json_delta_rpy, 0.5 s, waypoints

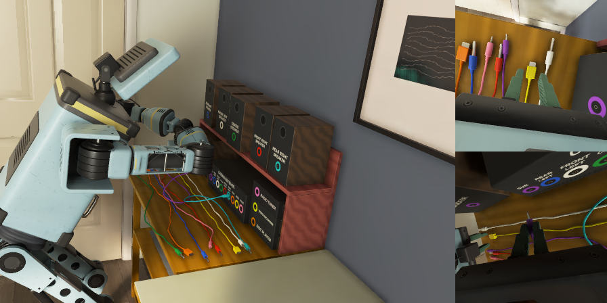R 539 172 852, 37 37 -85, 0 -92 -40, 9. L 520 383 809, 2 37 -93, 100 -5 0, 28. Base. Camera -69 -1401 1537, 41 85 -33, 91 -40 9

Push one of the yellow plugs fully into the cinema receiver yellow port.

{"right": {"position": {"x": 30.2, "y": 0.0, "z": -32.1}, "rotation": {"roll": 0.1, "pitch": 0.0, "yaw": 0.0}, "grip": 0.00}, "left": {"position": {"x": 2.2, "y": 0.9, "z": -35.4}, "rotation": {"roll": 0.0, "pitch": -0.1, "yaw": 2.5}}, "base": {"forward": 0.3, "left": 0.0, "turn_left": 0.0}}
